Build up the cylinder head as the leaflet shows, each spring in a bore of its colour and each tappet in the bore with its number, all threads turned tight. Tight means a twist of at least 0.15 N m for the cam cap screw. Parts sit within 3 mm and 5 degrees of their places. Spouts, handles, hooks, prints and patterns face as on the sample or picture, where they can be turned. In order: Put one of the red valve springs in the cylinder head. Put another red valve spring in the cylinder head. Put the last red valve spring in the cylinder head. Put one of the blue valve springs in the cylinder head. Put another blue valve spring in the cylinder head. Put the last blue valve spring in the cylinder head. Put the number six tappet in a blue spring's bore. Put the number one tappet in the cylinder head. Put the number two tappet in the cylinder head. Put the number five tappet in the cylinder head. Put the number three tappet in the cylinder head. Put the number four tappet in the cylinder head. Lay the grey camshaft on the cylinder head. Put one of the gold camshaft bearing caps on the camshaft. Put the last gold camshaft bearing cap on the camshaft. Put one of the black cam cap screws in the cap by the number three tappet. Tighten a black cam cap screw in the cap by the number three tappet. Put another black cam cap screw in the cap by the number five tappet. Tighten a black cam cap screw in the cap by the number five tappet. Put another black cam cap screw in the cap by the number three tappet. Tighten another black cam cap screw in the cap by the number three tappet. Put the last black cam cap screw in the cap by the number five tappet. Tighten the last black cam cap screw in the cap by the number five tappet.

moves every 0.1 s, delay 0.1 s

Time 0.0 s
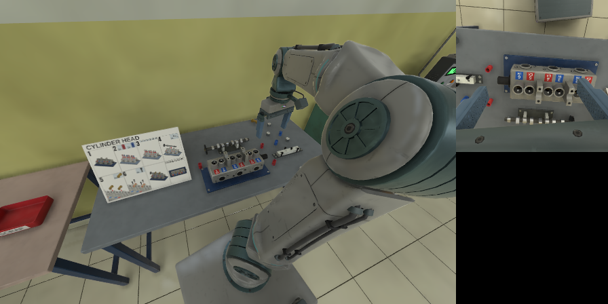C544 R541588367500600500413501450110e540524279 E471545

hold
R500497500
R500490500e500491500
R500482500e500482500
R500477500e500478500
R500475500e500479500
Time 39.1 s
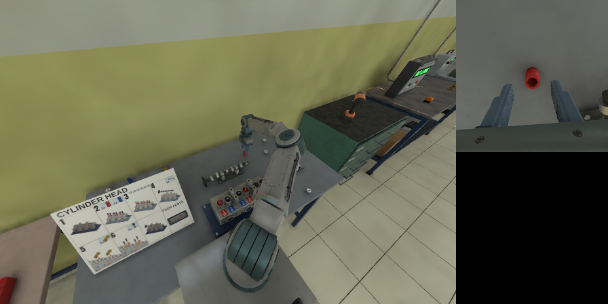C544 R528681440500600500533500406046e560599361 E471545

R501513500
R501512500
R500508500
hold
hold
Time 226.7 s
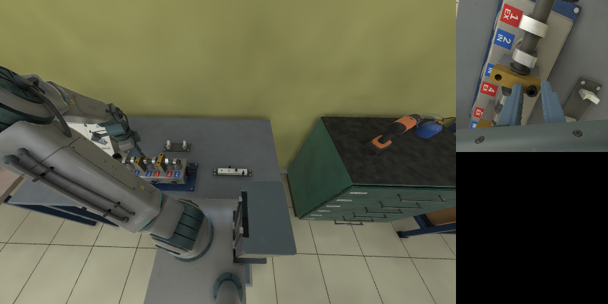C554 R395647352500600501447499585022e422531290 E411554

R500500500500440500500
R500500500499440500500
R501500500499440500500
R500500500500440500500
R500500500500440500500
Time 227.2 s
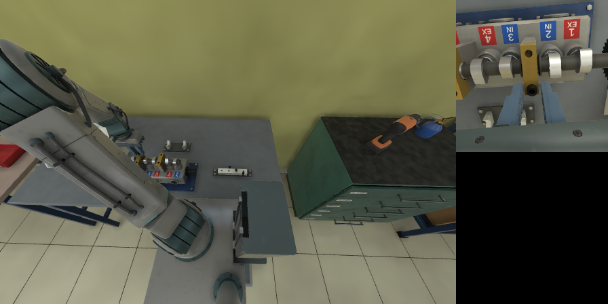C554 R396647352500600500401500489022e429529296 E411554

R500500500500440500500
R500500500500440500500
R500500499500440499500
R500499499500441499500
R500499500499441500500
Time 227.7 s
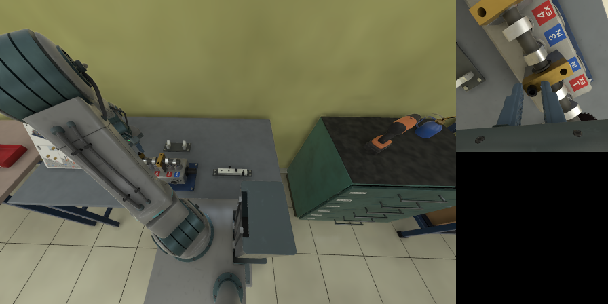C554 R395647352500600501466501406022e435528300 E411554

R501500501499440500500
R500500500500440500500
R500500500500440500500
R500500500500440500500
R500500500500440500500
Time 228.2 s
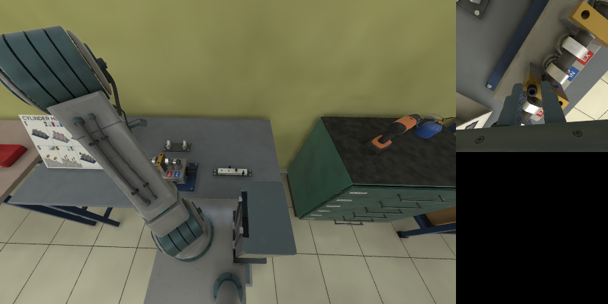C554 R396647353500600500569500428022e440528305 E411554

R500500500500440500500
R500500499500440500500
R500500500500440500500
R500500500500440500500
R500500500500444500500
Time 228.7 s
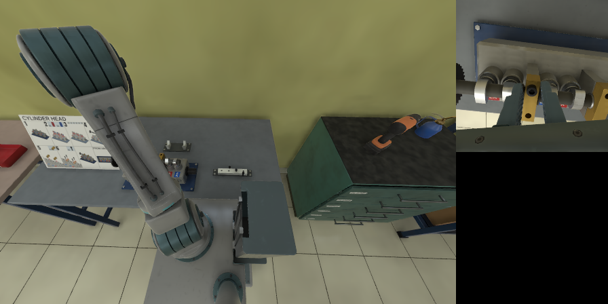C554 R395646352500600501595500530022e445529309 E411554

R500500500500465500500e509502509
R500500500500487500500
hold
hold
R500500500500501500478
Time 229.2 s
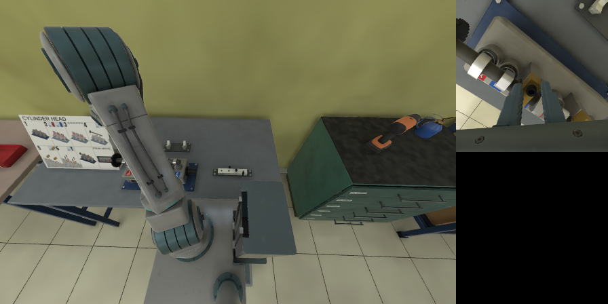C554 R395647352500600501574500567022e449529313 E411554

hold
hold
hold
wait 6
R501500501500524500500
R501500501500549500500
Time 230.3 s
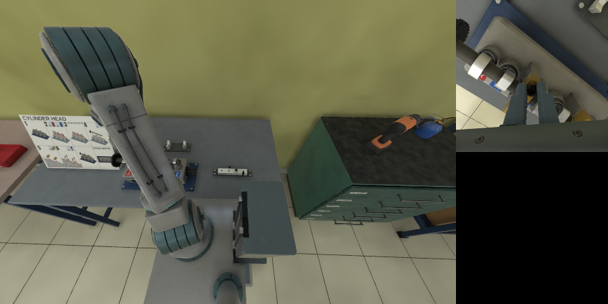C554 R395647352500600501583500556012e448529312 E411554

R501500501500560500500
R500500501500561500500
R500500501500560500500
R500499501500560500500
R501499501500560500500
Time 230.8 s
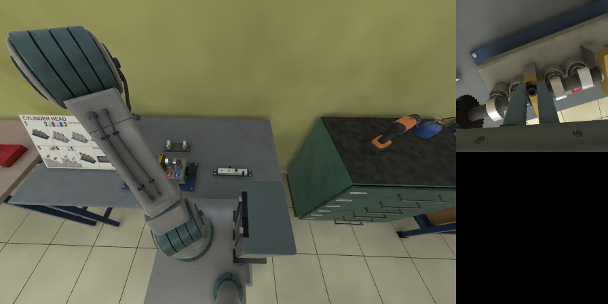C554 R395647352500600500592500461012e443529308 E411554

R501499501501560500500
R501499501501560499500
R500499501500560500500
R500499501500560500500
R500499501500560500500
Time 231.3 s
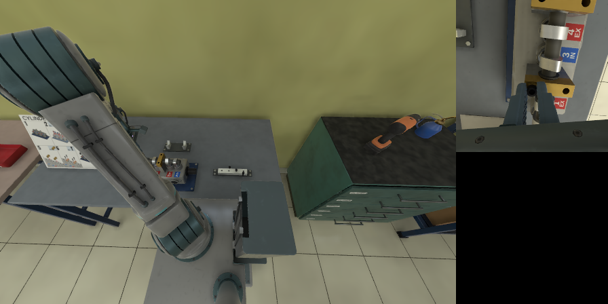C554 R395647352500600500495500400012e437528303 E411554

R500499501500561500500
R500499501501561500500
R500499501501560500500
R500499502500560500500
R501499502500560500500
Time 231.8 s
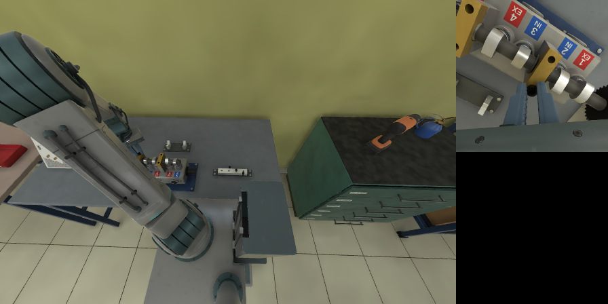C554 R396647352500600500413500451012e433529299 E411554

R501499502501560500500
R501499502501560500500
R500499502501560500500
R500499501501560500500
R500499501501560500500
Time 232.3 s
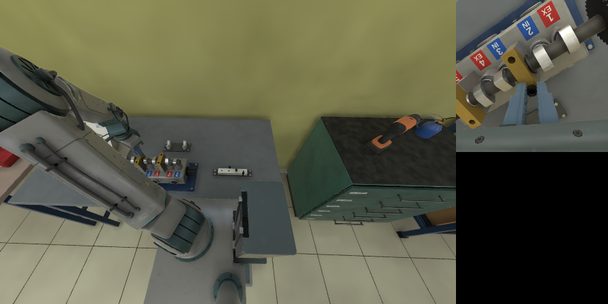C554 R396647352500600500418500557012e427530294 E411554

R501499501500560500500
R501499502500560500500
R501499502501560500500
R501499502501560499500
R501499502501560499500
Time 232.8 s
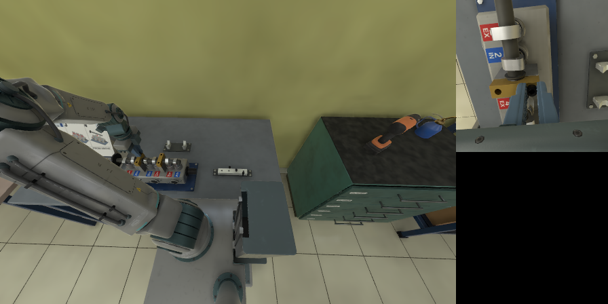C554 R396647352500600500514500599012e419533288 E411554

R501499502501560500500
R501499501501561500500
R501499501501557500500
R501499502501535500500
R501499502501513499500
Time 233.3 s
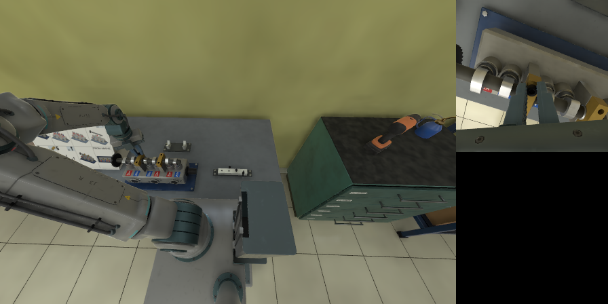C554 R396647352500600500593500536012e409539281 E411554

hold
hold
R501499502500499500510
R501499502500499500509
hold
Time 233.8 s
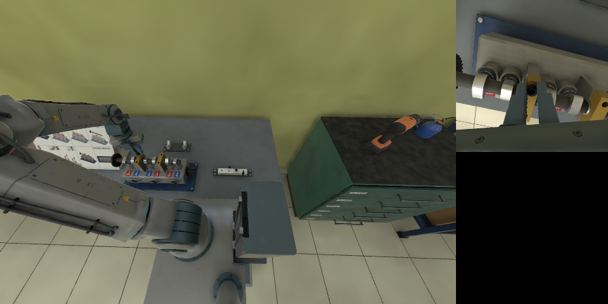C554 R396647353500600500595500532022e407540280 E411554

hold
hold
hold
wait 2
R499500499
hold
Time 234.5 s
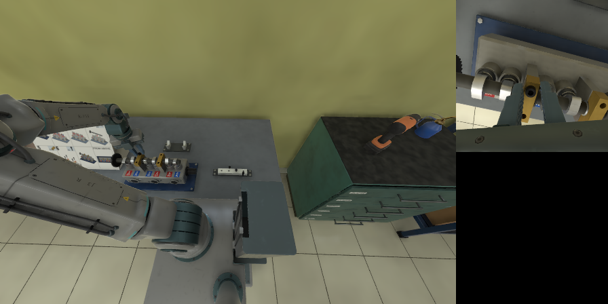C554 R396647353501600500595499532021e407540280 E411554

R500500499
hold
hold
hold
R500500500500475500500
R500500500500451500500
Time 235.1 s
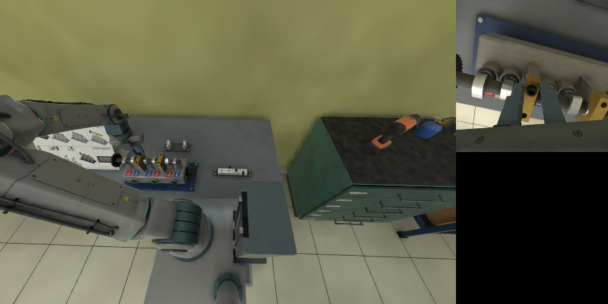C554 R396647352501600500593499536021e407540280 E411554

R501500500500441500500
R500500500500440500500
R499500500500440500500
R500499500500440500500
R500499500499440500500
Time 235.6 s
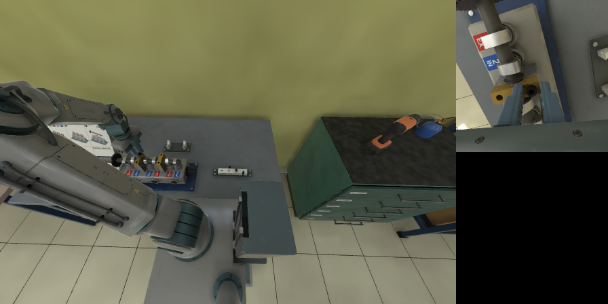C554 R395647352500600501511499599021e417534286 E411554

R500500500499440500500
R500500500500440500500
R500499500500440500500
R500499499500440500500
R500500500500440500500
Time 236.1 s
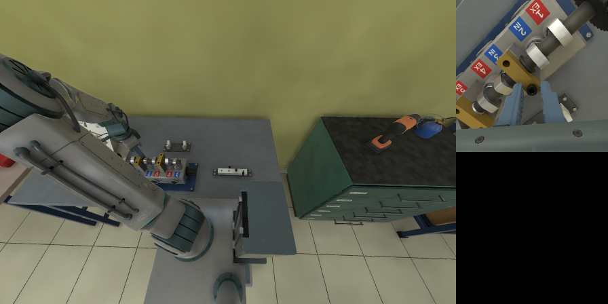C554 R395647352500600500415500553021e425530293 E411554

R501500500500440500500
R500500500500440499500
R500500500500440499500
R500500500499440500500
R500500500499440500500
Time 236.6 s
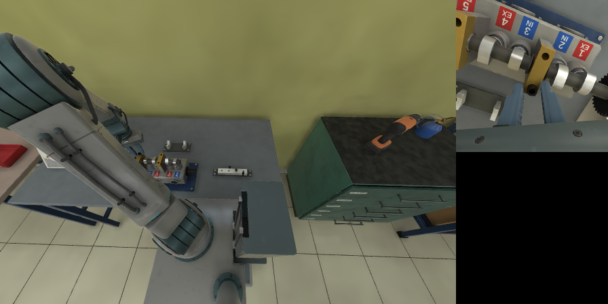C554 R396647352501600501415501447021e432529298 E411554

R500500500500440500500
R500500500500441500500
R500500500500441500500
R500499500500440500500
R500499499500440500500
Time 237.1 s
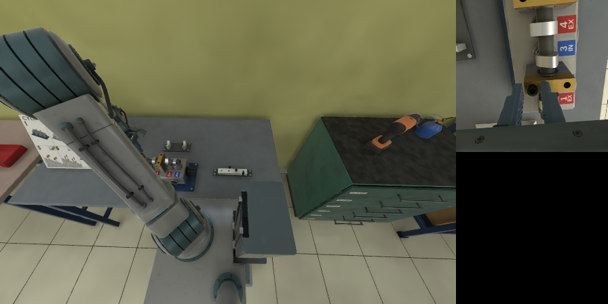C554 R395647352500600500509500400021e437528302 E411554

R500500500500440500500
R500500500500440500500
R500500500500440499500
R501500500500440499500
R500500500500440500500
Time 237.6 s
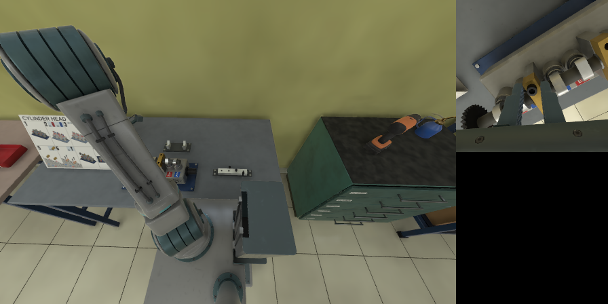C554 R396647352501600501597500475021e443529308 E411554

R500500500499440500500
R500500500499440500500
R500500500500444500500
R500500500500465500500e510502508
R500500500500487500500
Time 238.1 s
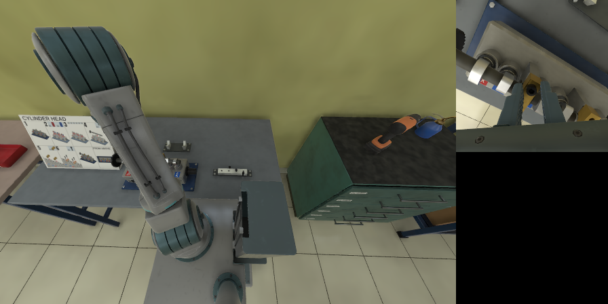C554 R395646352500600501575499566021e448529312 E411554

R500500500
hold
R500500499500501500479
hold
hold
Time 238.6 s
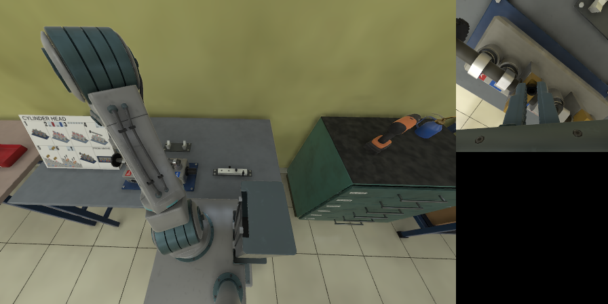C554 R395646352500600501574499567012e449530313 E411554

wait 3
R500500500500523500500
R500500500500547500500
R500500500500557500500
R500500500500558500500
R500500500501558500500
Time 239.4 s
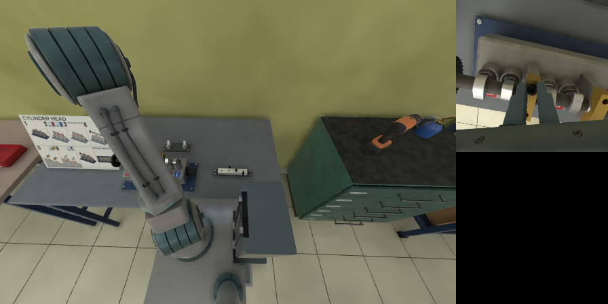C554 R395647352500600500598500518012e446529310 E411554

R500500500501557500500
R500500500500557500500
R500500500500558500500
R501500500500558500500
R501500500501557500500
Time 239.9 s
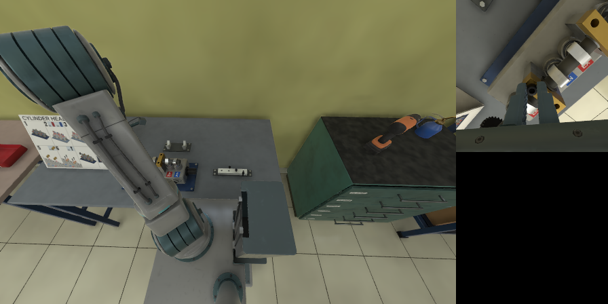C554 R395647352500600500563500422012e441528305 E411554

R501500500501557500500
R501500500500558500500
R501500500500558500500
R501500500500557500500
R501500500500557500500
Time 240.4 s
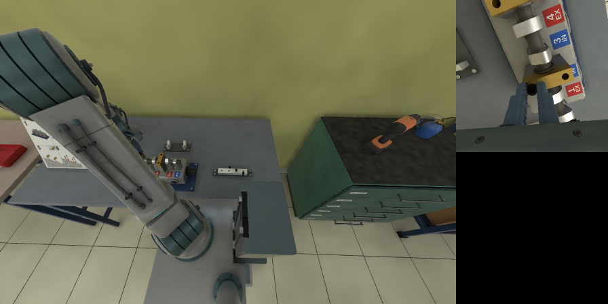C554 R395647352500600500462500407012e436528301 E411554

R501499500500558500500
R500499500500558500500
R500499500500558500500
R500499500500557500500
R500499500500557500500
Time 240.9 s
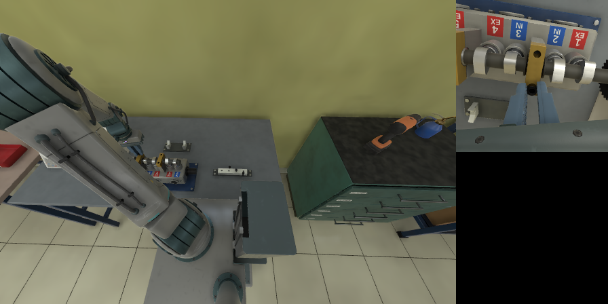C554 R395647352500600500401500489012e430529297 E411554

R500499500501557500500
R500499500501558500500
R500499500500558500500
R500499500500557500500
R500499500501557500500
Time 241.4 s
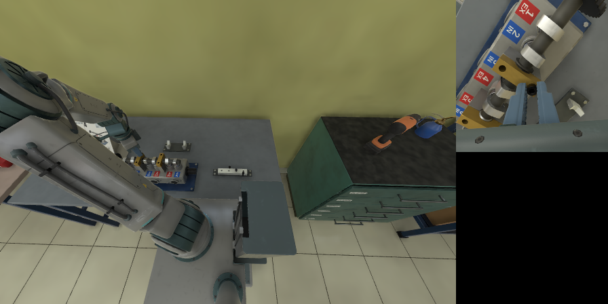C554 R396647352500600500443500582012e424531292 E411554

R500499500501558500500
R500499500500558500500
R500500500500558500500
R500500500501558500500
R500500500501554500500
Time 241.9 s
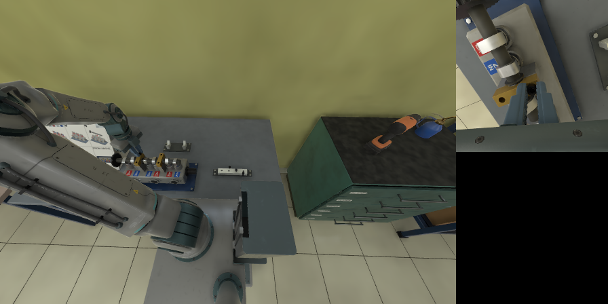C554 R395647352501600500544500590011e415534285 E411554

R500500500500535500500
hold
R501500500500502500500
hold
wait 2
R501501500500517500500
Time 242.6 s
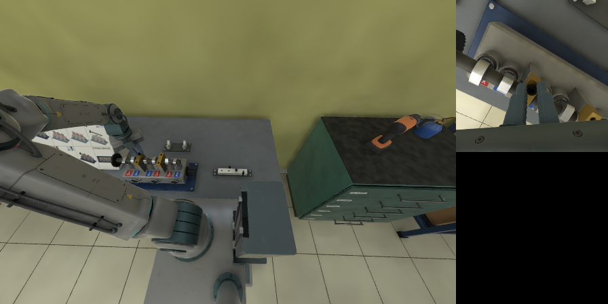C554 R396646352500600500582499557012e411537282 E411554

R501501500500531500500e483512489
R500501500500524500500
hold
hold
R500501501500500499523
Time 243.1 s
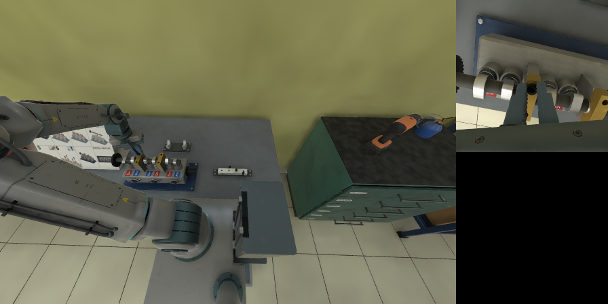C554 R396646352500600500596500529011e406540279 E411554

hold
hold
hold
hold
hold
R501488500500496500500e500499493
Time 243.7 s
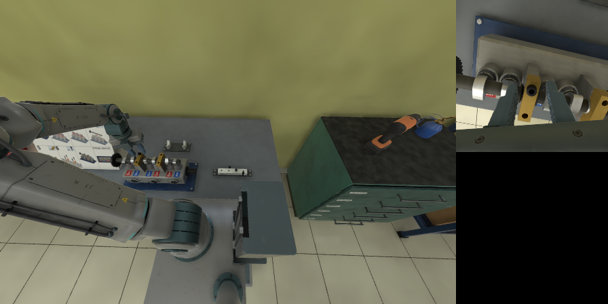C554 R396647352501600500596499529034e406541279 E411554

R505478502500489500500e503496490
R518480507500474500500e515488502
R533489515500460500500
R544500520500454500500e534480530
R547508522500455500500e533485534
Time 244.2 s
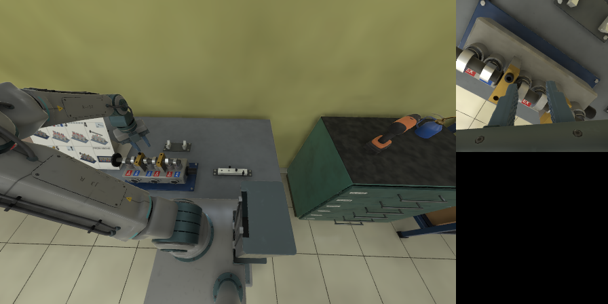C554 R408640358501600501567499574034e415534284 E411554

R547513521500457500500e527492535
R548515521500459500500
R548516519500460500500
R549517516500460499500
R550517511500459499500
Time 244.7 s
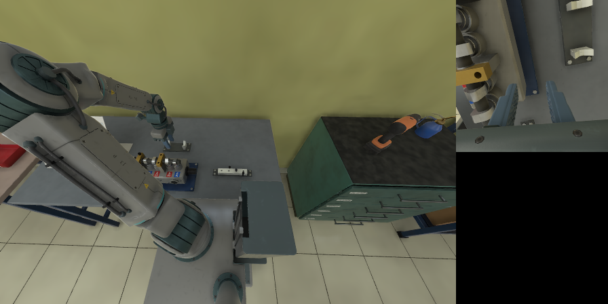C554 R431647368500600501505499600034e426532299 E411554

R551517508500459500500
R551517504500458500500
R551518499500458500500
R551518494500459500500
R551517491500459500500
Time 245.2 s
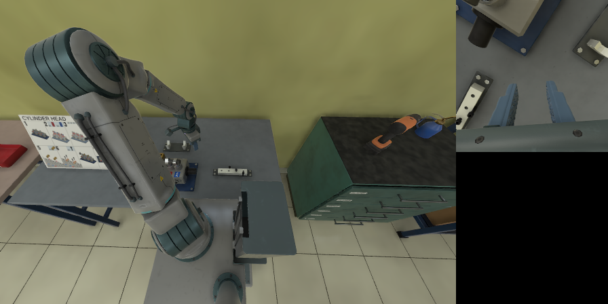C554 R458657371500600500434500575034e442532313 E411554

R550517487500460500500
R549517484500460499500
R548517482500460499500
R548518482500460500500
R547521482500460500500
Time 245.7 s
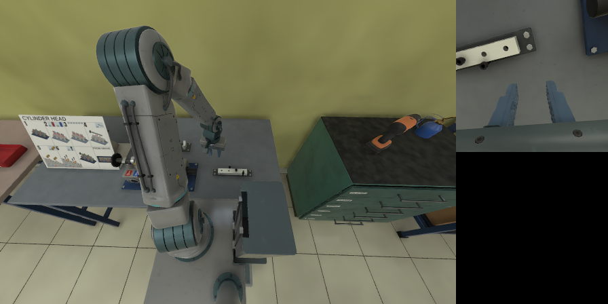C554 R485666363500600500401500511034e462532321 E411554

R544522483500460500500
R533521487500466499500
R521518491500475499500
R509511496500486500500
R503504499
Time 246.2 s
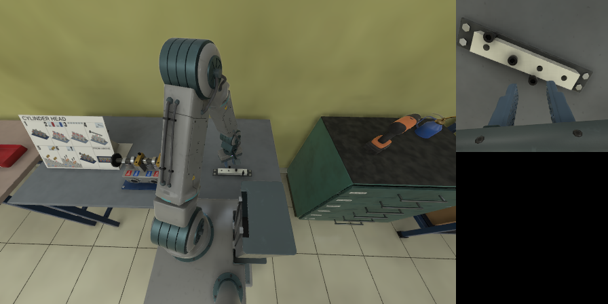C554 R502677356500600500412500453034e483537326 E411554

hold
hold
R499506500
R497513500
R497515500
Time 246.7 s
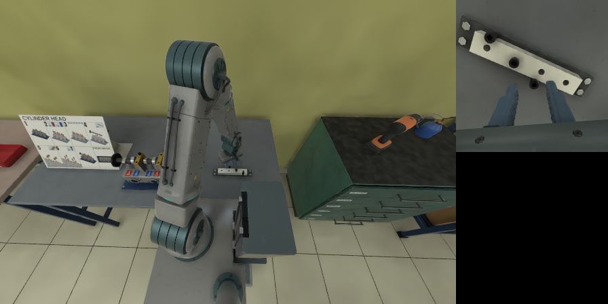C554 R502680357500600500412500452034e485539328 E411554

R498513499
R500508499
hold
R500500501
hold
hold
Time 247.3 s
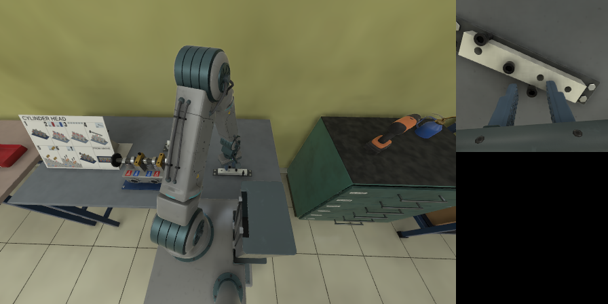C554 R502684356500600500412500452034e487542331 E411554

hold
R500500500500500499466
hold
R500500500500500500500
hold
hold
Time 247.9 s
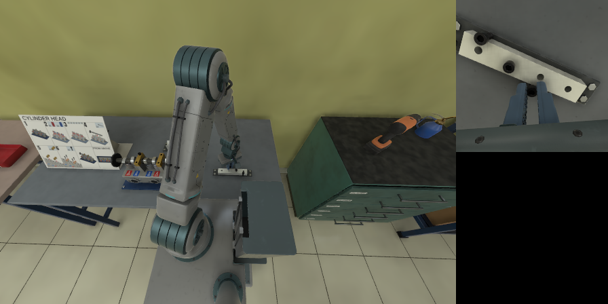C554 R502684357500600500412500452012e486542331 E411554

hold
R500489500
R499477500500498500500
R493467498500487500500
R485463497500474500500
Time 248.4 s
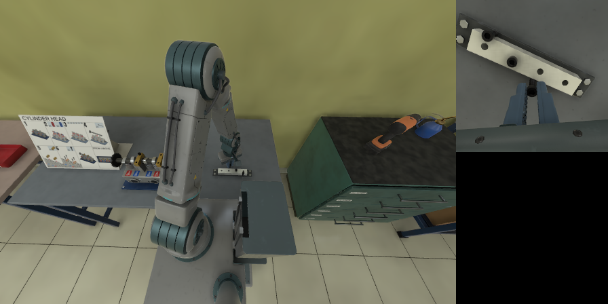C554 R501677357500600501414501449012e485539327 E411554

R474463495500463500500
R464465494499457500500
R457469492499456500500
R455472492500456500500
R455474492500457500500
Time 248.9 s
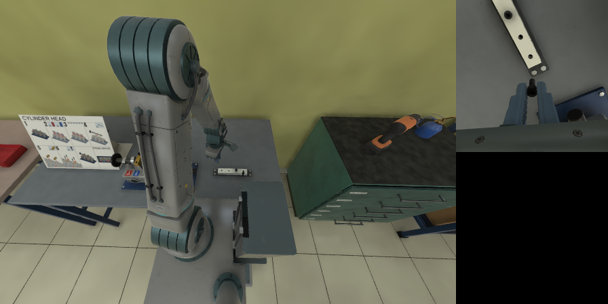C554 R484659353501600500470501405012e476526309 E411554

R454475492499458500500
R453475492499459501500
R453476492500459501500
R453476491500459501500
R453476491499459500500
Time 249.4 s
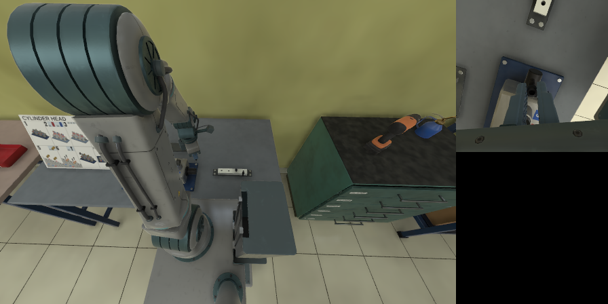C554 R459645349500600501546500411012e468520292 E411554

R453476492499458500500
R453477492500457501500
R453480492500455501500
R453484492500453500500
R457491493499452500500
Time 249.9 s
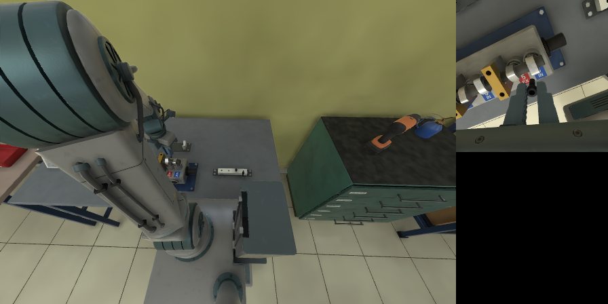C554 R434633344501600500596500473012e463518282 E411554

R464500494499454500500
R477509496500463501500
R488514498500474501500
R496510499500486501500
R499504500
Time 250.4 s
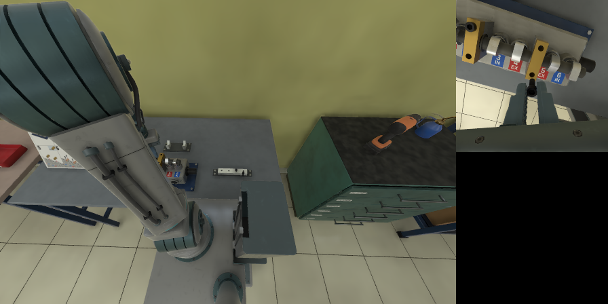C554 R420636341500600500592500539012e460519287 E411554

hold
hold
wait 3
R501499501
hold
hold
